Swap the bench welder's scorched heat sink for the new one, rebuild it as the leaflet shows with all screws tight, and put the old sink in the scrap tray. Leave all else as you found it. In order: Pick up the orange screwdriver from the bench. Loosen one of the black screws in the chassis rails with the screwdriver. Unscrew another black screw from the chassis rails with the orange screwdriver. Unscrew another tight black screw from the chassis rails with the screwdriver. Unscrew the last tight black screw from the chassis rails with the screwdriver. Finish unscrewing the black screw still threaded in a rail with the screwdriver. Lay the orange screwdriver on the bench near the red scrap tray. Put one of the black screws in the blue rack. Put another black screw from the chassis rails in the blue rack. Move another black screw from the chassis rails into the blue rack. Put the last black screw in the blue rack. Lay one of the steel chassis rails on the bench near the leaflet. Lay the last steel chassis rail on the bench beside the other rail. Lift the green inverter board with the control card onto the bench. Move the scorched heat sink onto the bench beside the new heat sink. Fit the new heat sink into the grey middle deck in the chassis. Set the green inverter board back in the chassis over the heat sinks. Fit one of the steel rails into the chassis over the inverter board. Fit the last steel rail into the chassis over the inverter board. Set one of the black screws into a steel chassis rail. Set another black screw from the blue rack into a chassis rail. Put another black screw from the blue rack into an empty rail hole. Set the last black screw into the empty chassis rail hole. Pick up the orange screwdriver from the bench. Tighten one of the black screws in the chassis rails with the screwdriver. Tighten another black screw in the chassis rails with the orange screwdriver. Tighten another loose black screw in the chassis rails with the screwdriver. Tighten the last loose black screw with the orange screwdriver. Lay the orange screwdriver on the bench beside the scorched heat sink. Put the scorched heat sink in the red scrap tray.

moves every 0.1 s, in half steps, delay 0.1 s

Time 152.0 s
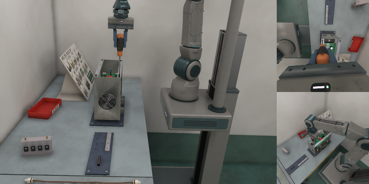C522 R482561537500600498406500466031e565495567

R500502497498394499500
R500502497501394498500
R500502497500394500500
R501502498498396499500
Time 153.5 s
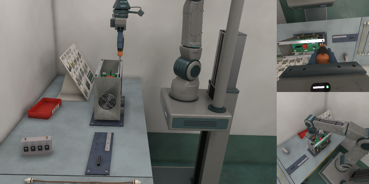C522 R482560536502600500505500400031e564495567

R500486500500508500500
R500492500500542500500
R499498502500578500500
R499500502500596500500
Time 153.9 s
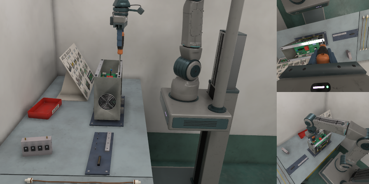C522 R482558537502600499474500403031e564495567

R497500500500598500500
R498498499500598500500
R500498500500598500500
R502500501500598500500
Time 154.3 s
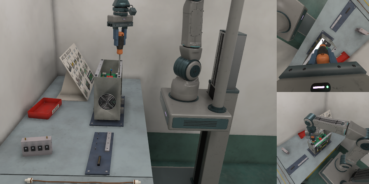C522 R482558537501600498416500446031e564495567

R502500501500598500500
R500500503500598500500
R500500503500598500500
R500498503500598500500
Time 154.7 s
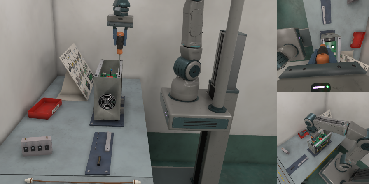C522 R482558537499600498401500517031e565495567

R500498500500598500500
R500500500500598500500
R500500503500598500500
R500500503500598500500
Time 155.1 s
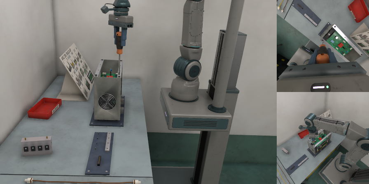C522 R482558537498600499439500579031e565495567

R502498501498600499500
R503498500498600499500
R503498500500598500500
R500500500500598500500
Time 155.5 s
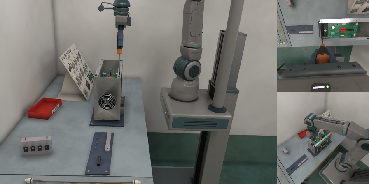C522 R483558537498600500518500598031e565495567

R500500500500598500500
R500500500500598500500
R503500500500598500500
R501500498500598500500
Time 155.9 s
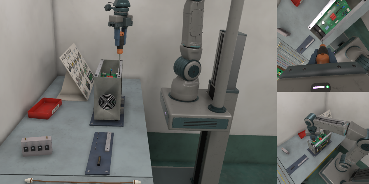C522 R483558537499600502574500567031e565495567

R501500498500598500500
R500498500500598500500
R502498501500592500500
R500500500500558500500
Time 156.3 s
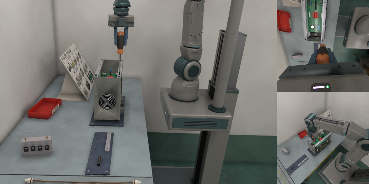C522 R483558537500600502600500496031e565495566

R500500500
R500500500500504500500
hold
hold
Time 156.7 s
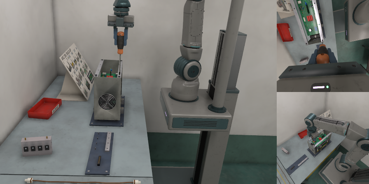C522 R483558536501600502600500492031e565495566

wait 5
R498504499
R496508499
R497510500
R500508500
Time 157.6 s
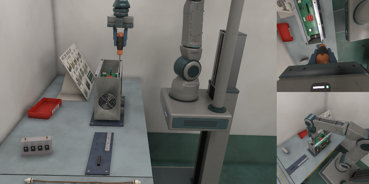C522 R482560536501600502600500492031e565495566

R501506498
R500506500500498500500
R500504500500484500500
R500504500499470502500
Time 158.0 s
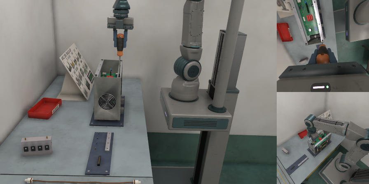C522 R482561536500600502600500497031e565495566

R500504500500464500500
R500504500500458500500
R500504500500436500500
R502504501500412500500
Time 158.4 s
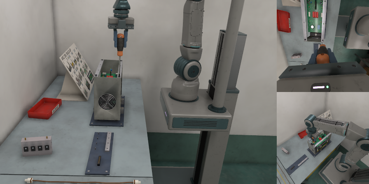C522 R483561536499600502595500532031e565495566

R500504500500400500500
R500504500500398500500
R499504502500398500500
R499504502500398500500
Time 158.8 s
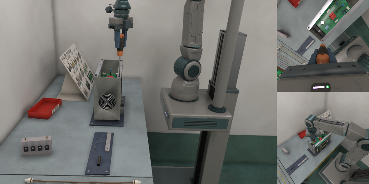C522 R483561537498600501548500588031e565495567

R499504502500398500500
R497504500500398500500
R497504500500398500500
R497504500500398500500
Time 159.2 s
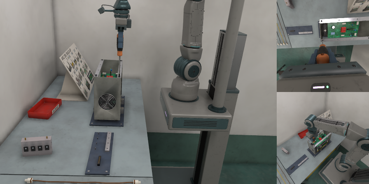C522 R483561537498600499474500597031e565495567

R498504499500398500500
R498504499500398500500
R498504499500398500500
R500504500500398500500
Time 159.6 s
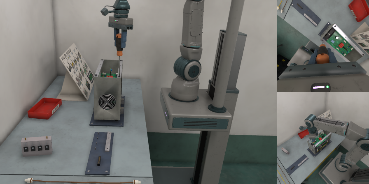C522 R482561537499600498415500552031e565495567

R500504500500398500500
R500504500500398500500
R500504500500398500500
R501504498500398500500
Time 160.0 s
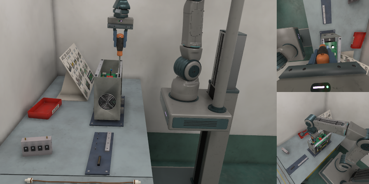C522 R482561537500600498405500470031e565495567

R501504498500398500500
R501504498500398500500
R500504500500398500500
R500504500500398500500
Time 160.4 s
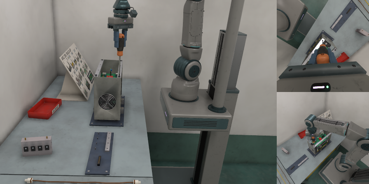C522 R482560537501600499443500418031e565495567

R501504498500398500500
R501502498500406500500
R501502498500440500500
hold
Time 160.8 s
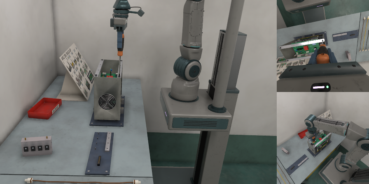C522 R482560537502600500504500400031e565495567

hold
hold
R500498500
R500492500
R502488501
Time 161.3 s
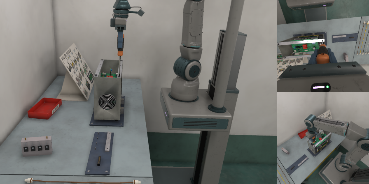C522 R482560537502600500504500400031e565495567

R502486501500506500500
R500492500500540500500
R500498500500578500500
R499500502500596500500
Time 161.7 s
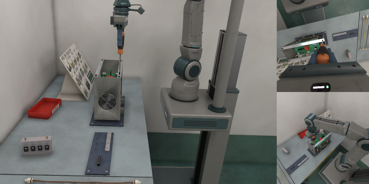C522 R482558537502600499474500403031e565495567

R499500502500598500500
R499500502500598500500
R500500500500598500500
R500500500498598499500
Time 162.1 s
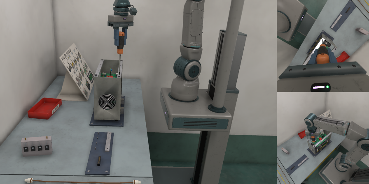C522 R482558537501600498416500446031e565495567

R499500502498598499500
R497500500500598500500
R497498500501598498500
R500498500500598500500
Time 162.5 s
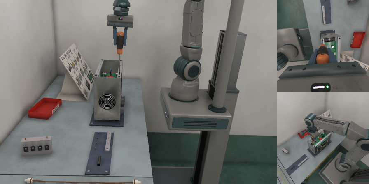C522 R482558537500600498404500526031e565495566

R502500501500598500500
R502500501500598500500
R500500500500598500500
R500500500500598500500
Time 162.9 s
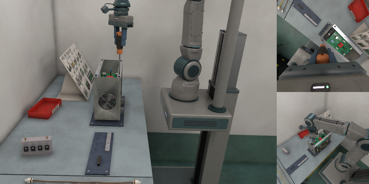C522 R482558537498600499439500579031e565495566

R502500501500598500500
R502500501500600500500
R502498501500600500500
R502498501500598500500
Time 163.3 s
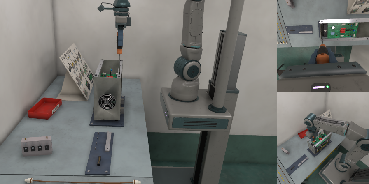C522 R483558537498600501509499600031e565495566

R502498501500598500500
R501500498499598502500
R501500498499598502500
R503500500500598500500
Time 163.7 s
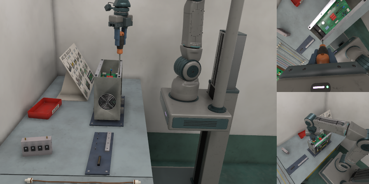C522 R483558536498600502574500567031e565495566

R502500501498598499500
R500498500500598500500
R500498500500592500500
R500500500500558500500
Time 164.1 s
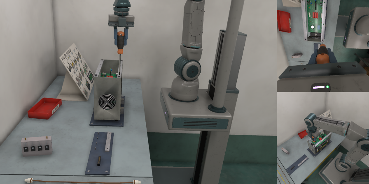C522 R483558536500600502600500502031e565495566

R500500500
hold
R500498500500500500500
hold
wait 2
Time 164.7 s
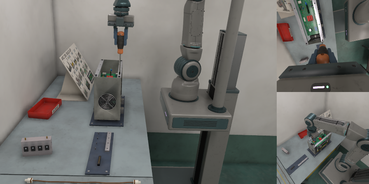C522 R482558536500600502600500492031e565495566

R500500500
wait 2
R498504499
R498508499
R498508499
R500508500
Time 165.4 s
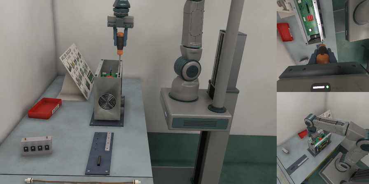C522 R482560536500600502600500492031e565495566

R500508500
R500506500500498500500
R500506500500486500500
R500506500500472500500
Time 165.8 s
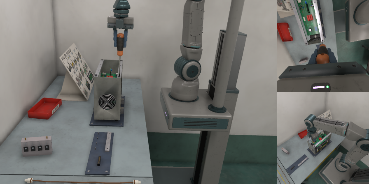C522 R482560536500600502600500497031e565495566

R500504500500464500500
R500504500500458500500
R499504502500436500500
R499504502500412500500
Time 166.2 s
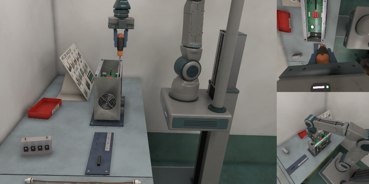C522 R483560536499600502595500532031e565495566

R499504502500400500500
R499504502500398500500
R499504502500398500500
R499504502500398500500
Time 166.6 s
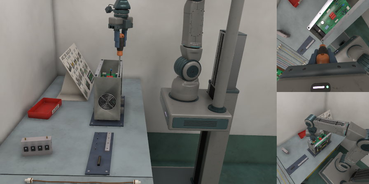C522 R483560537498600501548500588031e565495566

R499504502500398500500
R498504499500398500500
R498504499500398500500
R498504499500398500500
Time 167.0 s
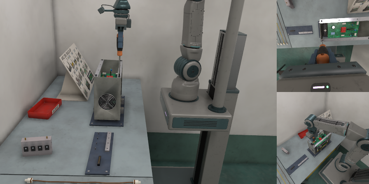C522 R483560537498600499474500597031e565495566

R498504499500400500500
R498504499500400500500
R498504499500398500500
R498502499500398500500
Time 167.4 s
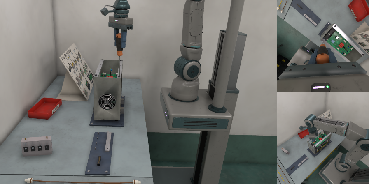C522 R482560537499600498415500553031e565495566

R500502497500398500500
R500502497500398500500
R501502498500398500500
R500504500498398499500
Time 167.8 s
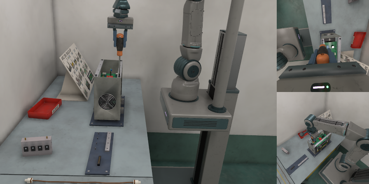C522 R482560537500600499402500479031e565495566

R500502500498398499500
R501502498500398500500
R501502498500398500500
R500502500500398500500
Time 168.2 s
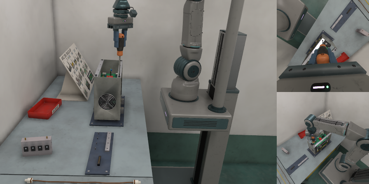C522 R482560537501600499444500417031e565495566

R500502500498400499500
R501502498500406500500
R501502498500440500500
hold
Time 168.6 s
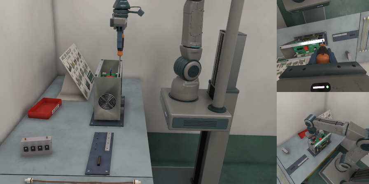C522 R482560536502600500503500400031e565495566

hold
hold
R500496500
R500490500
R500486500
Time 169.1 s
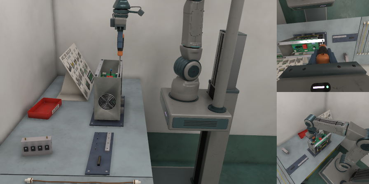C522 R482560537502600500504500400031e565495566

R502488501500506500500
R500494500500540500500
R500498500500578500500
R499498502500596500500
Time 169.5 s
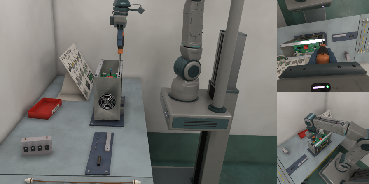C522 R482558537502600500483500401031e565495566

R499498502500598500500
R500498500500598500500
R500500500500598500500
R500500500500598500500
